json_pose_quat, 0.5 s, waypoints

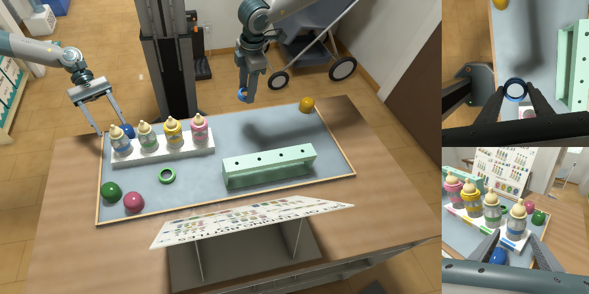R 472 -176 107, 74 42 -53, 49 -87 0, 74. L 435 283 179, 0 0 -100, 98 19 0, 56. Base. Camera 1077 115 764, -59 8 -80, 12 99 1
{"right": {"position": [0.472, -0.176, 0.107], "rotation": [0.124, -0.846, -0.221, -0.470], "gripper": 0.074}, "left": {"position": [0.435, 0.283, 0.179], "rotation": [0.001, -0.636, -0.772, -0.002], "gripper": 0.056}, "base": [0.000, 0.000, 0.000]}

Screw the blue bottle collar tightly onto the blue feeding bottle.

{"left": {"position": [0.465, 0.137, 0.216], "rotation": [0.000, -0.299, -0.954, 0.000], "gripper": 0.046}}
